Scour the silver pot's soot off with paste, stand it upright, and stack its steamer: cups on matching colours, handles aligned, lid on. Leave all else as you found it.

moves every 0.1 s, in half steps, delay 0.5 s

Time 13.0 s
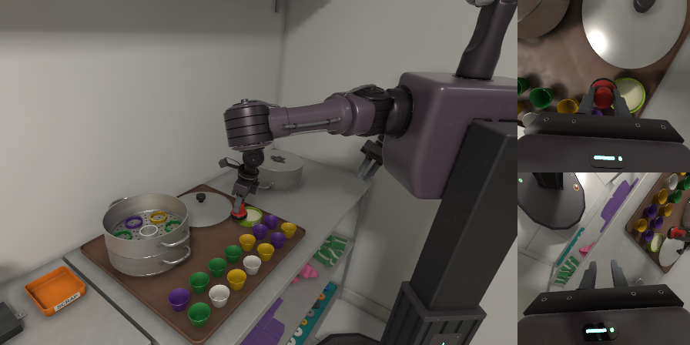C526 R593618486460591493410459485026e691556512 L487646473480598505528500596032e493547402

hold
hold
L501510499
L501522499
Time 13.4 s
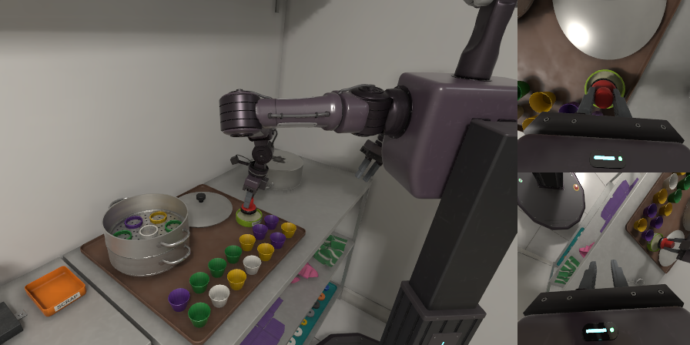C526 R593618486460591493410459485026e691556512 L495648485480598505528500596032e489546418

L500526500501500501500
L500522500
L499512501
L496502501
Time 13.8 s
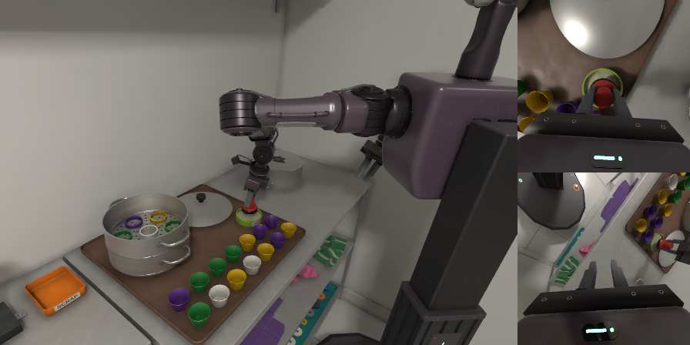C526 R593618486460591493410459485026e691556512 L495649485481598506528500596032e489546418

L500502494
L506502489
L510502494
L511498504
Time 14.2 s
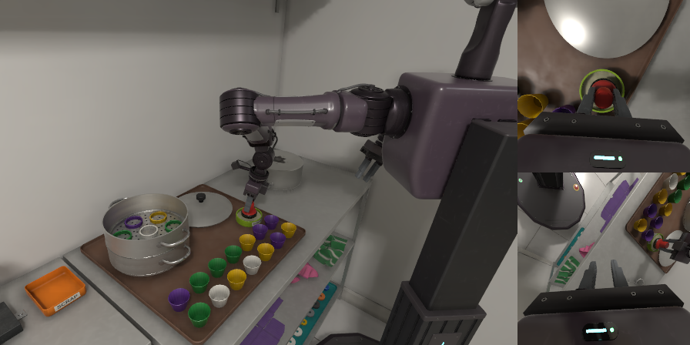C526 R593618486460591493410459485026e691556512 L495654485480598506528500596032e488546421

L510482505
L505456503
L506428510
L511412522500502500500
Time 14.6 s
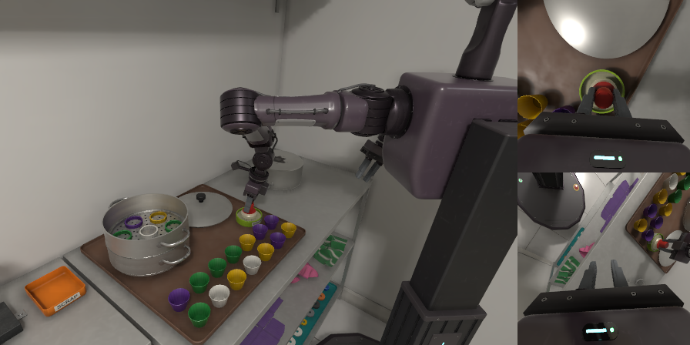C526 R593618486460591493410459485026e690556512 L495654485480598506528500596032e488546421

L521420548500508500500
L531438574499512501500
L539460602499514501500
L545476618500518500500e515474628
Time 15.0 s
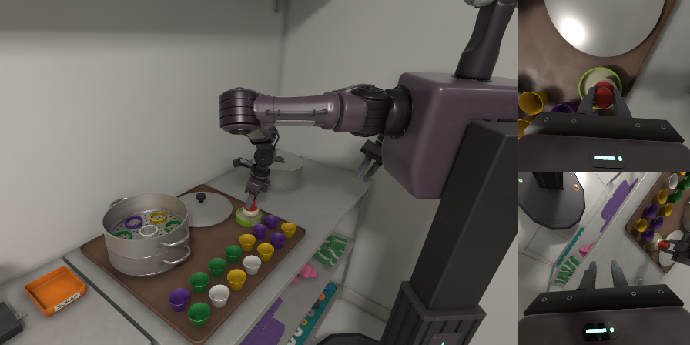C526 R593618486460591493410459485026e691556512 L496650486480598506528500596032e489546420

L548482621500520500500
L546482622501518501500
L548484618501518501500
L549482619501518499500
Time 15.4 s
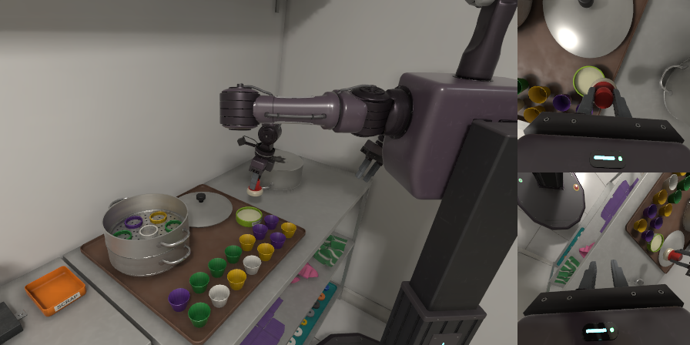C526 R593618485460591493410459485026e691556512 L500633496480598507533500594032e488544427

L549484619501518499500
L548484621503518500500e576490601
L544484613501518501500
L540486603501516501500
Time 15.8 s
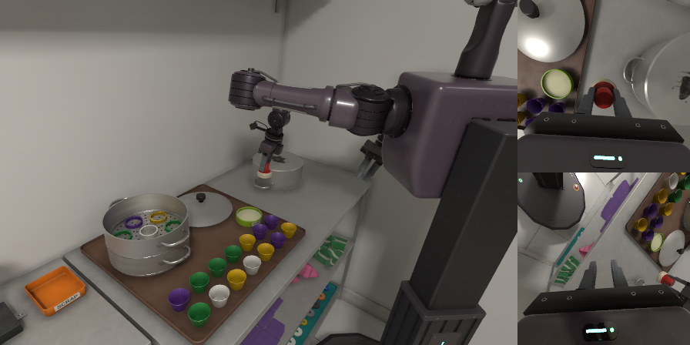C526 R593618486460591493410459485026e691556512 L509630524481598509545501589032e493539454

L533504577503512500500
L521522551503508500500
L508532525
L502534506
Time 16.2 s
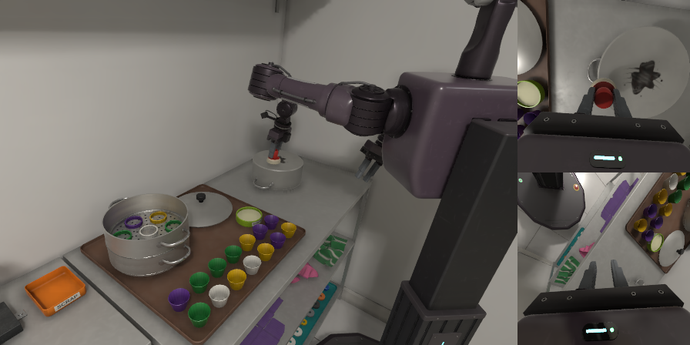C526 R593618486460591493410459485026e690556512 L521626554484598512559500581032e511537482

L500520497
L502506496
hold
hold
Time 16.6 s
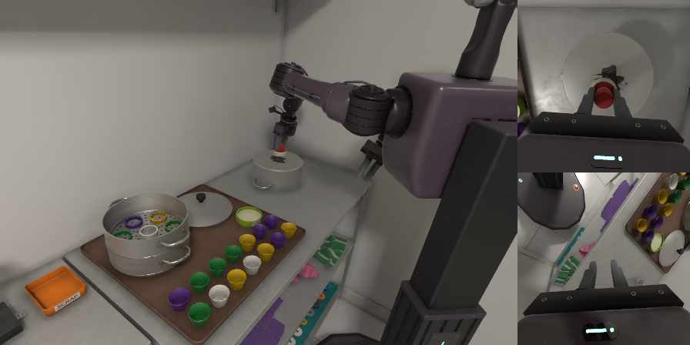C526 R593618486460591493410459485026e690556512 L527629571485598514565500576032e522540491

hold
hold
L502496496
hold
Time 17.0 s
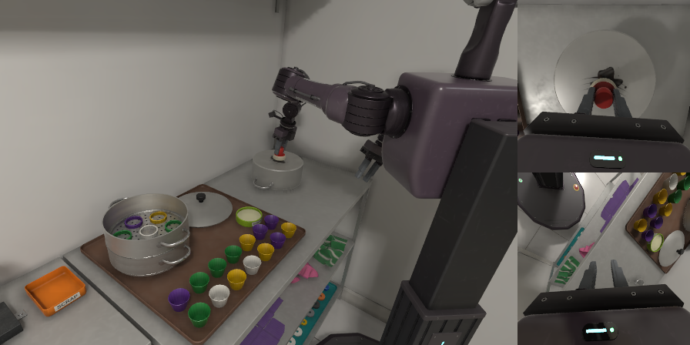C526 R593618486460591493410459485026e690556512 L526633571484598514565500576032e523542492

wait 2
L489500502
L465504515500502500500
L460508500
L478508463
L510506448
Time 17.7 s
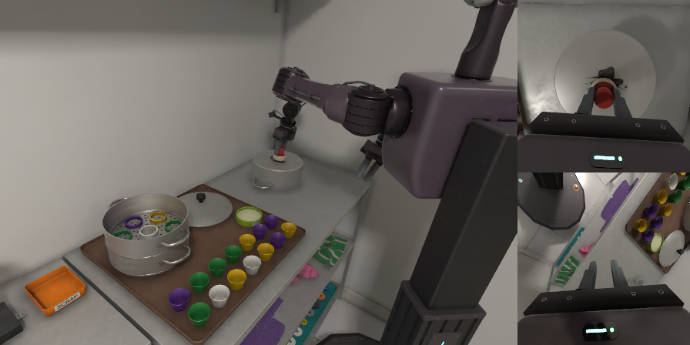C526 R593618486460591493410459485026e690556512 L526633571484598514565500576032e523542492

L545508457
L565508486
L567508521
L546508550
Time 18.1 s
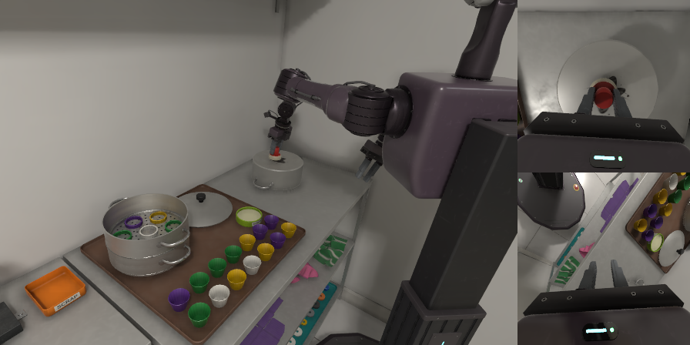C526 R593618486460591493410459485026e690556512 L521634572485598514566500575032e523543492

L514508565
L479510558
L450510537
L435510504
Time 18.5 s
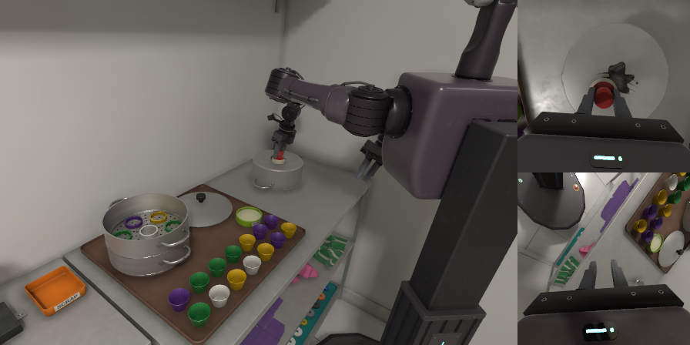C526 R592617485460591493410459485026e690556512 L527634565484598514566500575032e518542489

L434510470
L454510442
L486510427
L523508432
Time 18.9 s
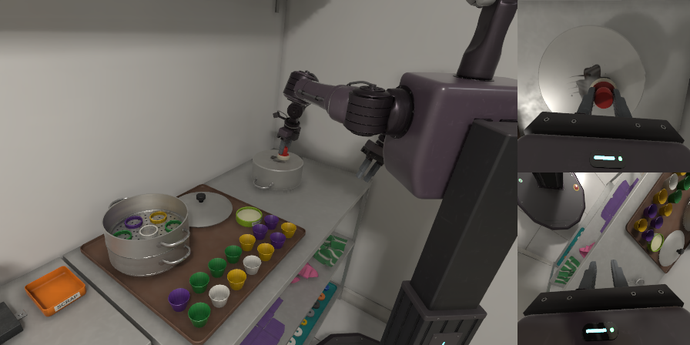C526 R593618486460591493410459485026e690556512 L530635579485598514566500575032e535546498

L554508452
L567508486
L568508523
L548508548
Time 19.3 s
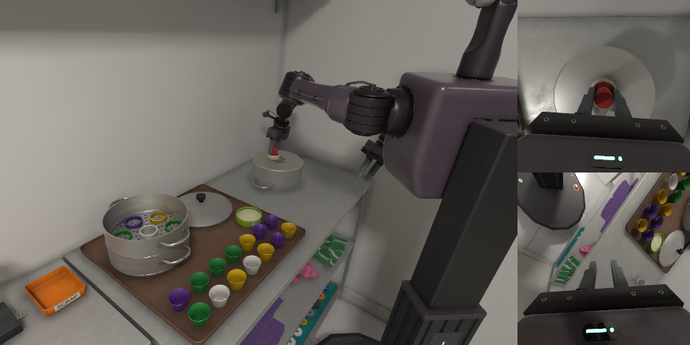C526 R593618486460591493410459485026e690556512 L519634572484598515566499575032e520544490

L515508562
L478508557
L450510537
L435510504
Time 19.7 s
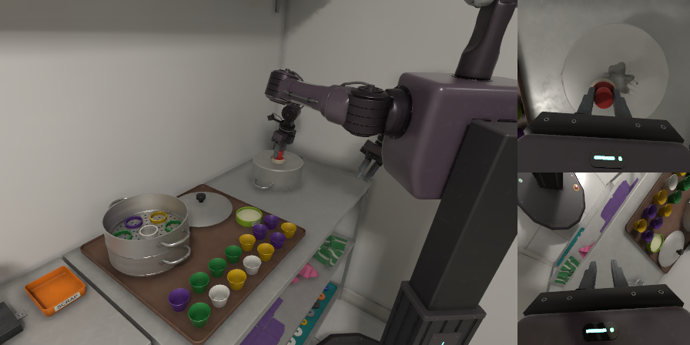C526 R593618485460591493410459485026e690556512 L529634566484598514566500575032e521544491

L435510469
L454510442
L485510425
L521508430
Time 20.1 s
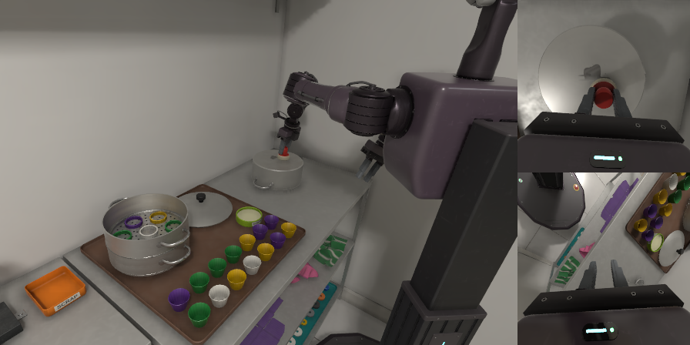C526 R593618486460591493410459485026e690556512 L529635579485598514566500575032e535547498

L554508452
L569508487
L570508521
L548508548
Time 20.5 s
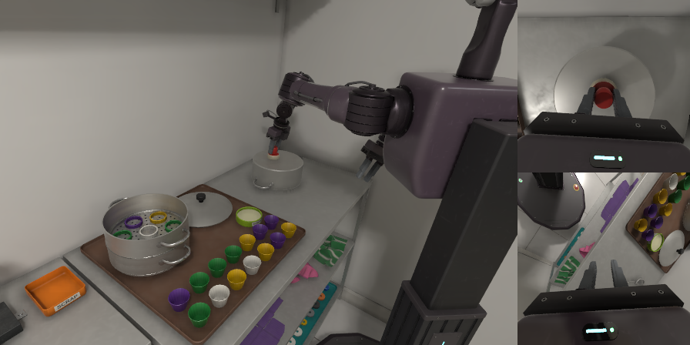C526 R593618486460591493410459485026e690556512 L519634574484598515566499575032e525545493

L515508562
L478508557
L448510538
L435510504
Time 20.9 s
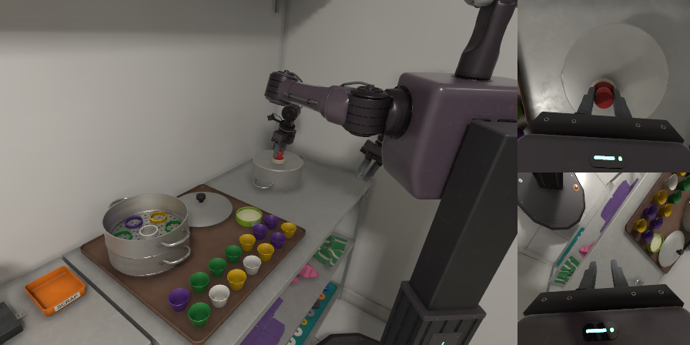C526 R593618485460591493410459485026e690556512 L529634566484598514566500575032e521545490

L435510469
L454510442
L485510425
L521508430
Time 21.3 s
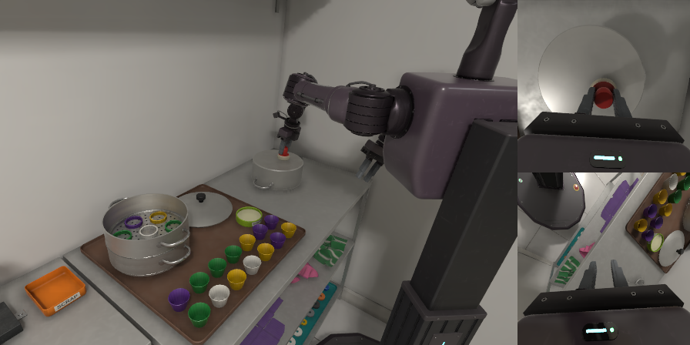C526 R593618486460591493410459485026e690556512 L531635578485598514566500575032e533547497

L554508452
L570508486
L570508521
L546508550
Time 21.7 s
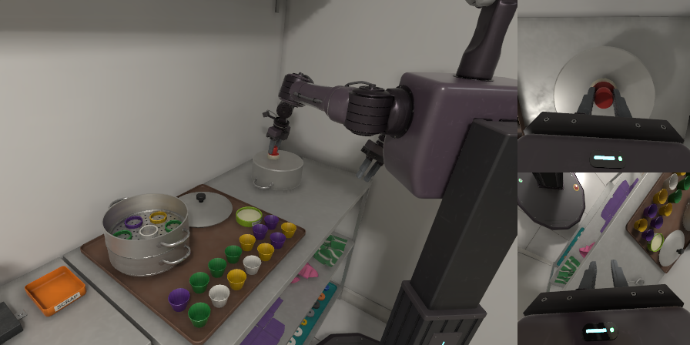C526 R593618486460591493410459485026e690556512 L519634573484598515566499575032e520545490

L513508563
L478508557
L450510537
L448510517
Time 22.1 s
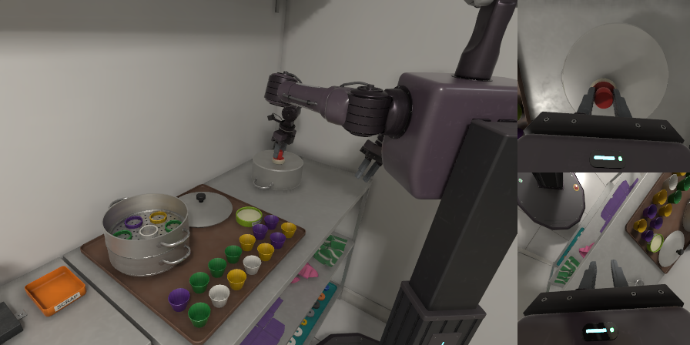C526 R592618485460591493410459485026e690556512 L527634565484598514566500575032e518545488

L470510502
hold
hold
hold
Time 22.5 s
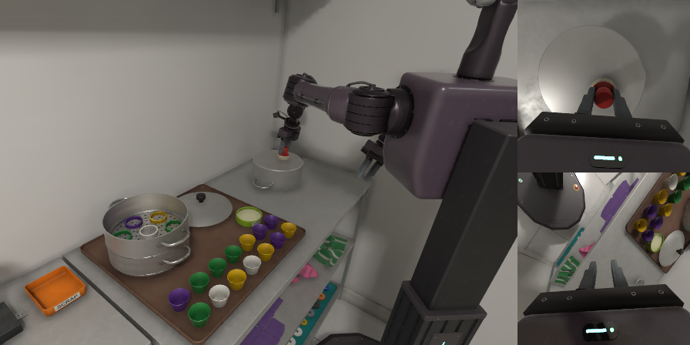C526 R593618486460591493410459485026e690556512 L531635578485598514566500575032e533547497

L498490491
L495470486
L492454473500496500500
L486454451500494500500
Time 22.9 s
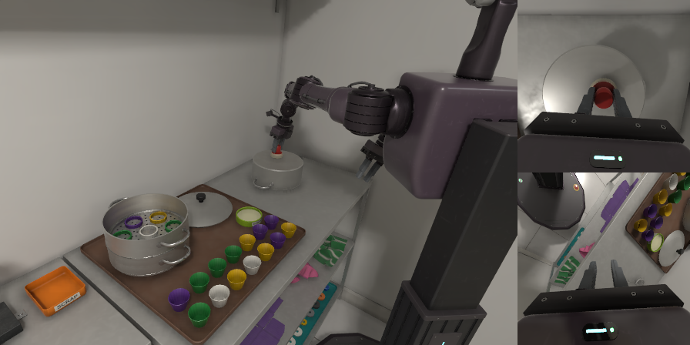C526 R593618485460591493410459485026e690556512 L524635581485598514566500575032e538549499

L478474424500494500500
L469496402499492499500
L463510389499490499500
L461514383499488501500e421500420
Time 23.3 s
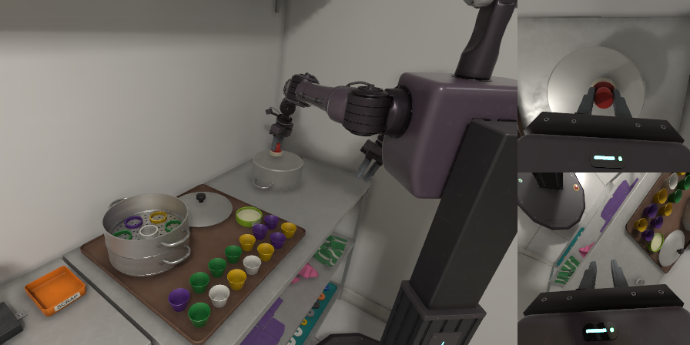C526 R593618486460591493410459485026e690556512 L523631579484598514566500576032e534547498

L461516380499488501500e430500415
L461514380499488499500e440504411
L459516378499488499500e448510405
L458514380500488500500e455504401
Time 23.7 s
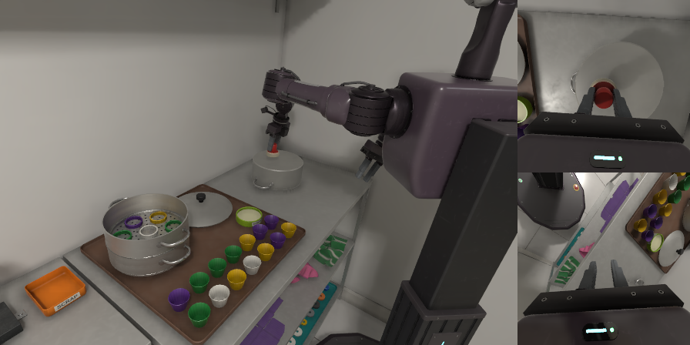C526 R593618485460591493410459485026e690556512 L516627559484598513560499580032e509543480

L458514380499488501500
L459514381499488501500
L459516381499488499500
L459514381500488500500
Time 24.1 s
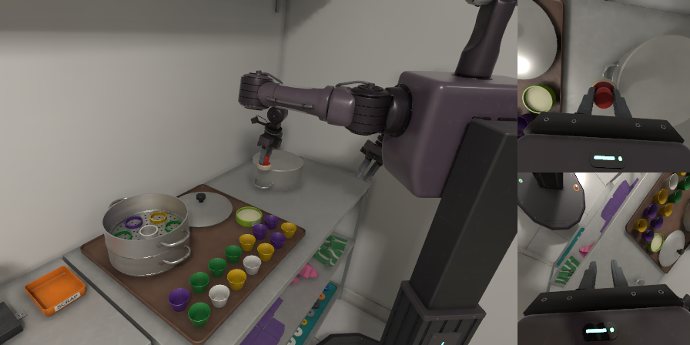C526 R593618486460591493410459485026e691556512 L506631532482598511552500585032e494543458

L458514380500488500500
L458514380500486500500
L458514380499486501500e525498390
L459514384499488501500e531500393
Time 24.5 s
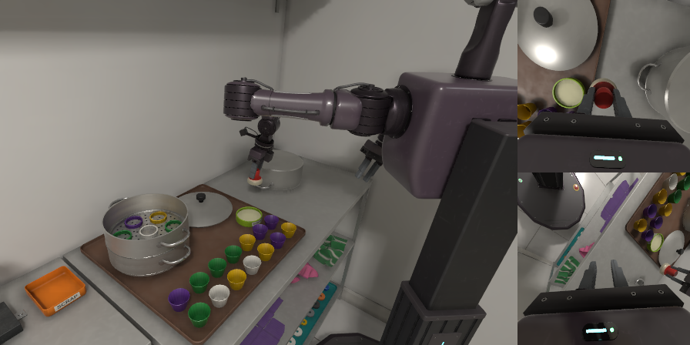C526 R593618486460591493410459485026e691556512 L498634509481598509545500589032e489544440

L464522396500490500500
L469534410500490500500
L477552435
L487564461500496500500
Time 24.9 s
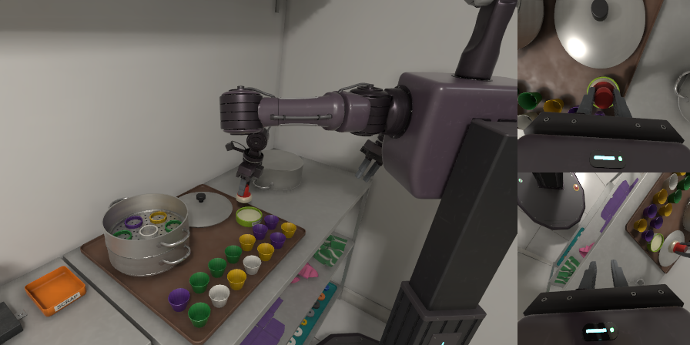C526 R593618486460591493410459485026e691556512 L488638482480598507535500593032e490544412

L495556483e491506514
L500540494e489510515
L501520499
hold
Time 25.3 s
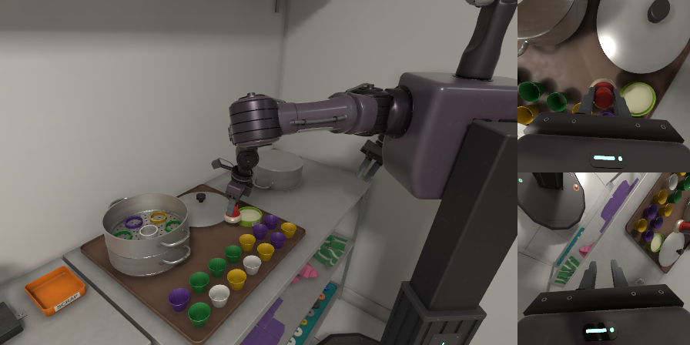C526 R593618485460591493410459485026e691556512 L480645461480598505528500596032e497542392

hold
L503496497
hold
hold
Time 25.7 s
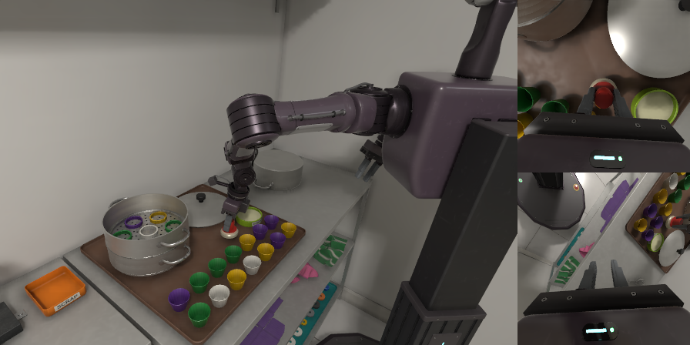C526 R593618486460591493410459485026e691556512 L479656458480598505527501596032e497543393

hold
L503498500
L503498500
hold
L501498499
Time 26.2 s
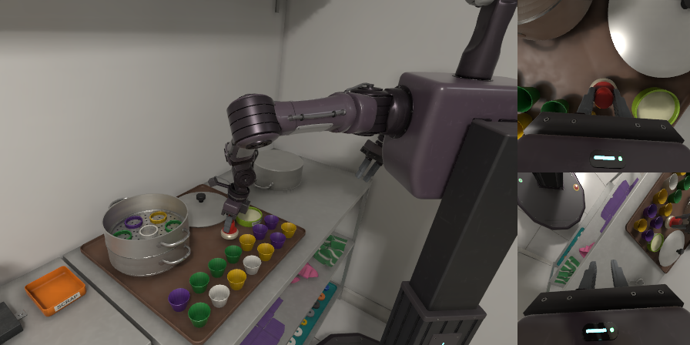C526 R593618486460591493410459485026e691556512 L479656457480598505527501596032e497543394

hold
L503502500
L503510503
L501512501500500500516
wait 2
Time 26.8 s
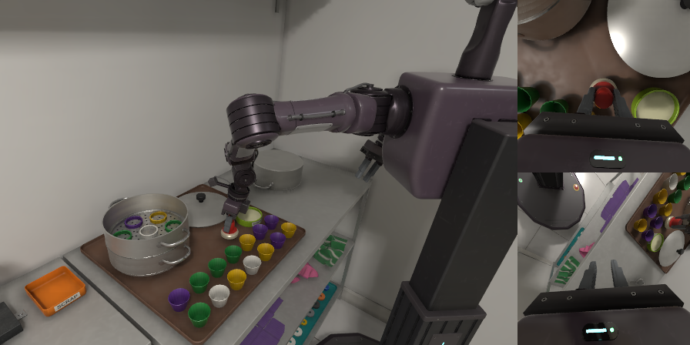C526 R593618486460591493410459485026e691556512 L479656458480598505527501596032e496543394

hold
hold
hold
L503490500
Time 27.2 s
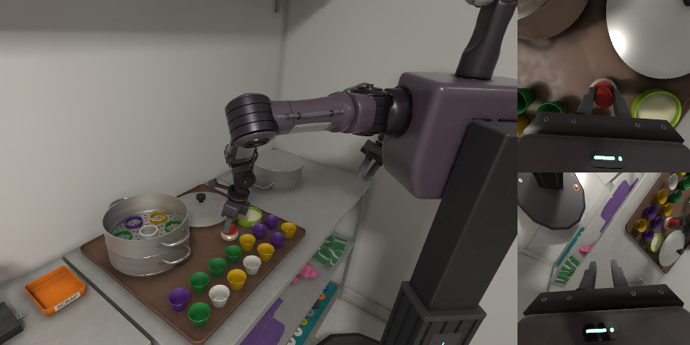C526 R593618486460591493410459485026e691556512 L479658459480598505527501596036e495543396

L503472500
R501500507 L504452502
R499502523500498497500 L507436507503502500500
R496506546499498493500 L511438525504504499495e508506485
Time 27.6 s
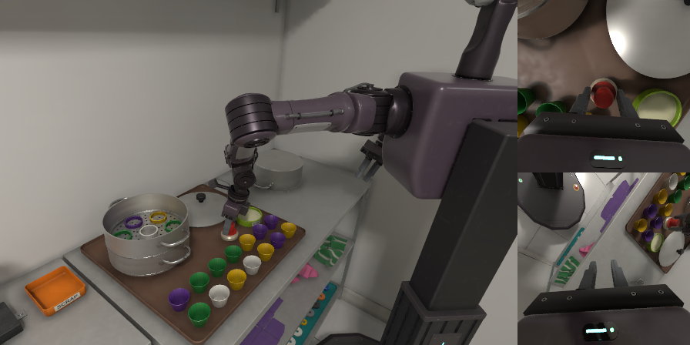C526 R593618486460591493410459485026e691556512 L479658458480598505527501596048e496543396

R494510569498500491500 L517456546506506498500
R497512591498500489500e478468509 L525476574510508496488
R506512607498500489500e478460509 L534494598514512495500
R514514613499500493500e488468505 L538502610517512493485
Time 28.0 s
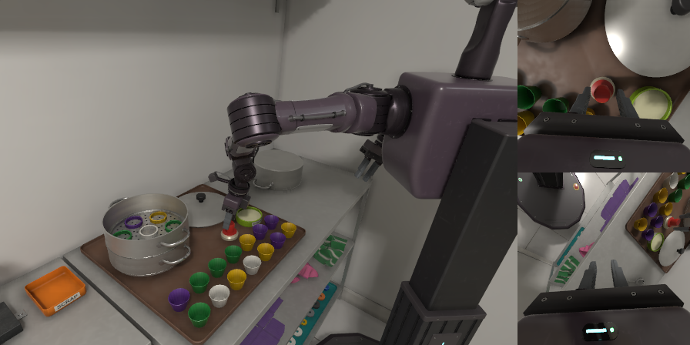C526 R592618487460592493410460485026e691556512 L479651459480598506527500596048e497542393

R521518612500500500500 L542504615517514493500
R524522609502502506500 L544504616519514494497
R526530605504502510500 L544504613519514494500
R525534595504502510500 L544506613520514493500
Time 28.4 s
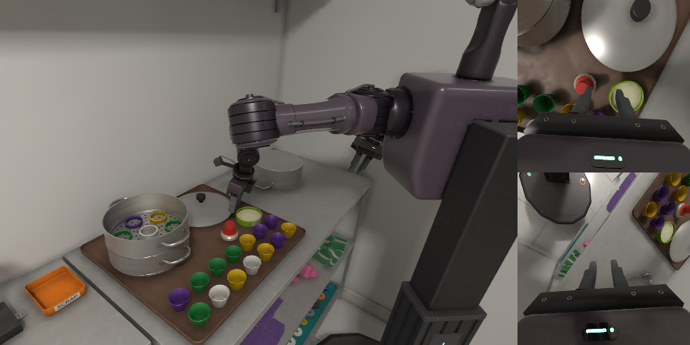C526 R591620504468594491407467485026e687552513 L484643472483598513533493594038e497543394

R523536581504502510500 L542508615520514493500
R515534559504502507500 L539508607519512494500
R510528536502502506500 L534506593516510494500
R506516516 L527504570512510495500
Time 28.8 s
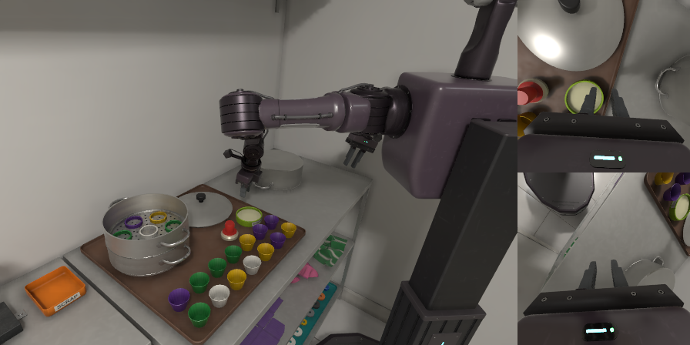C526 R595626533466594491408465485026e688549513 L493644502491595529543477588027e489545415

R505506503 L520502547509506498500
L511498525507502499500e502496533
L504496507e503494519
L501496501e502500511
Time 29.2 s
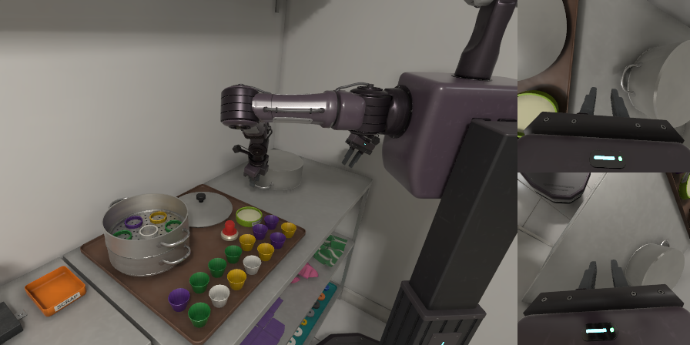C526 R599634547461592493410460486026e688553513 L501647526499591542549464579027e488546432

R501498499 Le501502507
hold
L503506503
L502520511500502500500
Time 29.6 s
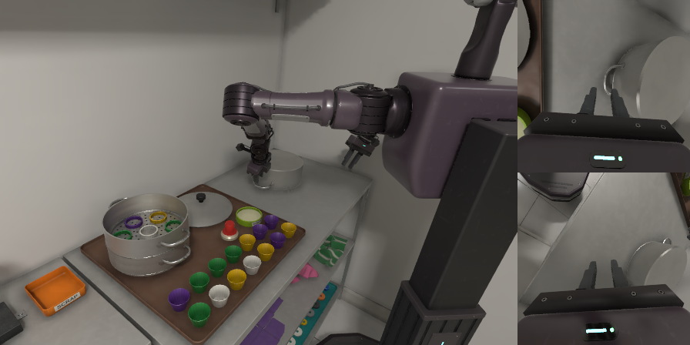C526 R599635548460591493410460486026e688553513 L504647533501589546551459576027e489545438

L504534520
L507544529
L505546530
L503542524
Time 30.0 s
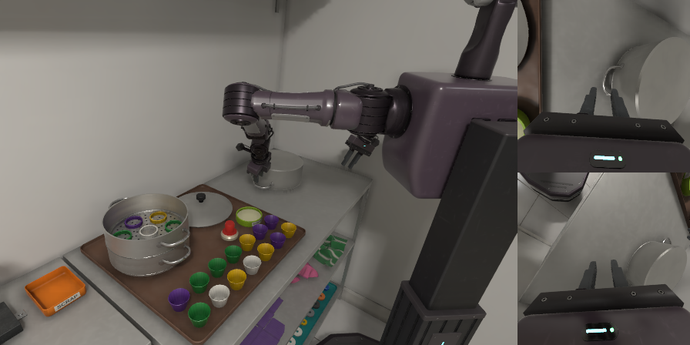C526 R599635548460591493410460486026e688553513 L504648534501589546551459576027e489546438

L503536519501500501491
L503526513
L504516507500500500474
hold
